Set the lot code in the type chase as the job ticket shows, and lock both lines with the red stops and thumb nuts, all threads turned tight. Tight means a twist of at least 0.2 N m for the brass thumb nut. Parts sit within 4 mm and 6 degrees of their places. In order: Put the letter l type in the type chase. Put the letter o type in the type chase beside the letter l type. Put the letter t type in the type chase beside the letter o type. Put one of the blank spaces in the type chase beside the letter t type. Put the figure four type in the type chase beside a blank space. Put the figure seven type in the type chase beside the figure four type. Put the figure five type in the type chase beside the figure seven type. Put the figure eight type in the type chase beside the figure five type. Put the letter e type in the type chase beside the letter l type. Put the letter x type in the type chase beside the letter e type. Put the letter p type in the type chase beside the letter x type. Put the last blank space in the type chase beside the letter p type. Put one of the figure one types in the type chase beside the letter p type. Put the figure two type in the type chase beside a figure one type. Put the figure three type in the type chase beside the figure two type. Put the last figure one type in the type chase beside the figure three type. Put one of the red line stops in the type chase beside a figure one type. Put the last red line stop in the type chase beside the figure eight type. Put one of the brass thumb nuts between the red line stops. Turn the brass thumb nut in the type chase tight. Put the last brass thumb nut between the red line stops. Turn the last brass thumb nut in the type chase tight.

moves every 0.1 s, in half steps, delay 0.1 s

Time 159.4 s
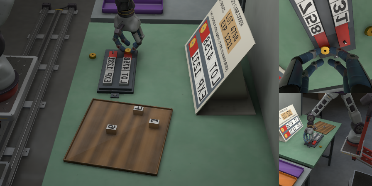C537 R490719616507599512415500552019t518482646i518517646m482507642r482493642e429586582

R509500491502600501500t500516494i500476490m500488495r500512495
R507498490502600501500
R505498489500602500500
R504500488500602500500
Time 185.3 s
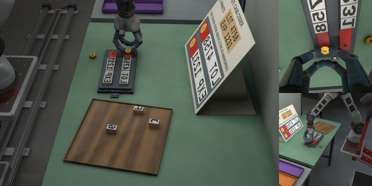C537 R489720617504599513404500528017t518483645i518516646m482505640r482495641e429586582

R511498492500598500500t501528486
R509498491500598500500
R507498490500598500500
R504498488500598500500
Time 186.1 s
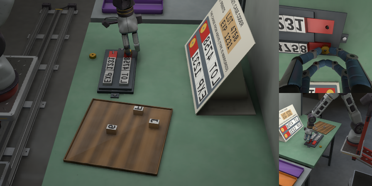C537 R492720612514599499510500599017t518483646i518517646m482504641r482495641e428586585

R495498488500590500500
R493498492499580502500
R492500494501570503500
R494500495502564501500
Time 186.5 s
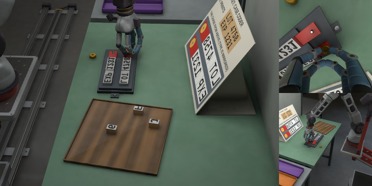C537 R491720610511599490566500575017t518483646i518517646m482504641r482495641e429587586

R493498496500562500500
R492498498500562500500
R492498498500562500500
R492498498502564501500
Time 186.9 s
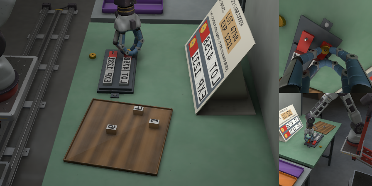C537 R490720609506599487592500540017t518483645i518517646m482504641r482495641e430588587

R491500500502564501500
R491500500500562500500
R491498500500562500500
R492498503500562500500
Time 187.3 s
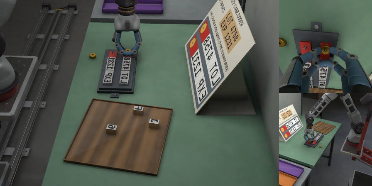C537 R488720608499599486600500496017t518483645i518517646m482504641r482495641e431589587

R492500503502562501500
R491500504502562501500
R491498504500562500500
R493498505500562500500
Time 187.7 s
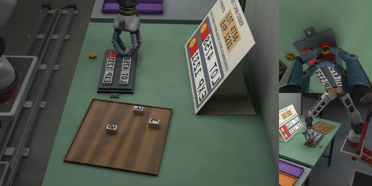C537 R486720609493599488588500453017t518484645i518517646m482504641r482495641e432589587

R493500505500562500500
R495500506500564500500
R495498506500562500500
R496498507503562499500
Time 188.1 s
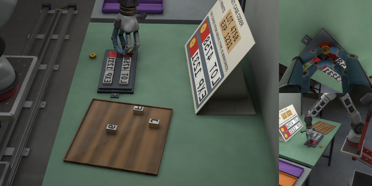C537 R485720610489599491559500419017t518484645i518517646m482504641r482495641e433590586

R496500507503562499500
R497500505500554500500
R501500498500492500500
hold
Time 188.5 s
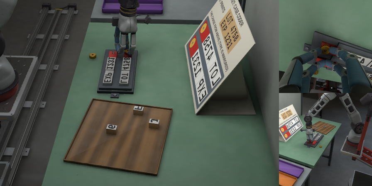C537 R484720612487599496526500403017t517483646i518517646m482504641r482495641e433590585

hold
hold
hold
R501500503500514500500
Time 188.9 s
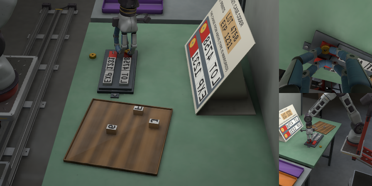C537 R484720611487599495539500408017t518484646i518517646m482504641r482495641e433589585

R500500504500528500500
R500500504500530500500
R501500503500524500500
R499500502500516500500
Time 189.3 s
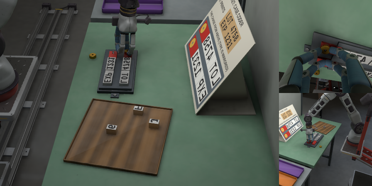C537 R484720612487599497523500403017t517483646i518517646m482504641r482495641e433590585

hold
hold
R501500498500492500500t501521490i500468484m500481489r500519489
R501500498500484500500t500507497i500488496m500493497r500507497
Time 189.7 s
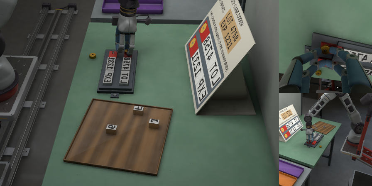C537 R484720612487599497522500403017t517483646i518517646m482505641r482495641e433589585

R501498498500484500500t500499500i500500501m500500501r500500501
R501498498500488500500i500501500m500501500r500499500
R500496500500492500500
R500492500500494500500t500500499i500501499m500500499r500500499
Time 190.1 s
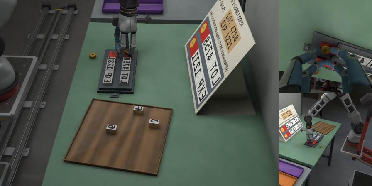C537 R484720612487599496531500405022t517481646i518519647m482507643r482493643e433589585

R500480500500496500500t500498499i500502499m500502499r500498499
R496470498500496500500t501493501i500506500m500510502r500490502
R480460499500486500500t501492501i500507500m500516503r500485503
R461460498501472498500m500516504r500485504
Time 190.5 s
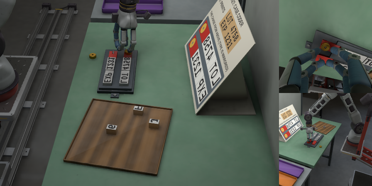C537 R483714611487599495537500407032t518476646i518524646m482514643r482485643e429586584

R444472496501444498500m500512503r500489503
R436488494501420498500
R428496497501406498500r500497501
R421498496500402500500m500502500r500498500
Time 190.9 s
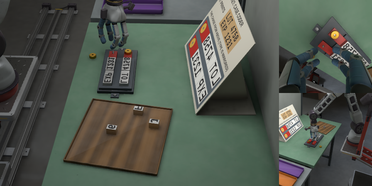C537 R470710610493599491578500437037t518473646i518526646m482526646r482475646e417580582

R427502499497402501500m500501500
R437510500495410502500r500499500
R452530503496438503500
R463550502499468502500
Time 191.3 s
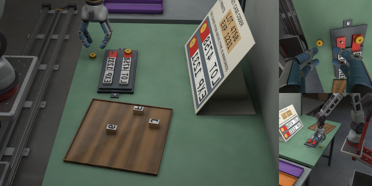C537 R457713610499599486600500493037t518473646i518526646m482527646r482473646e409577583

R479552501
R492540503500498500500
R500522500
R500508500
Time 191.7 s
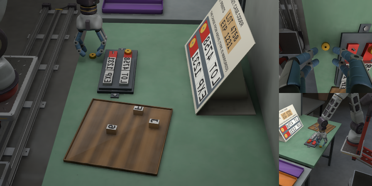C537 R454721610500599486600500498037t518473646i518526646m482527646r482473646e413580587

hold
hold
R501514498t501503500i500497500m500497500r500503500
R504526497t501506500i500494500m500494500r500506500
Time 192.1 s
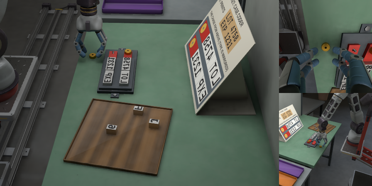C537 R454722610500599486600500498036t518474646i518526646m482526646r482474646e414580587

R501526498t500509500i500490500m500490500r500510500
R500514500t500511500i500489500m500489500r500511500
Rt500502499i500497499m500497499r500503499
Rt500506497i500490496m500491496r500509496
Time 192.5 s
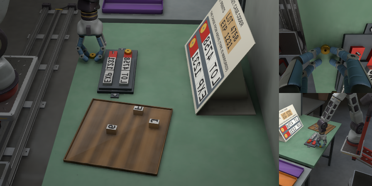C537 R454725610500599486600500498021t518482647i518519647m482516646r482484646e416582589

Rt500512495i500482492m500485493r500515493
Rt500515494i500479491m500482492r500519492
Rr500513495
Rt500515494i500478491m500490496r500510496
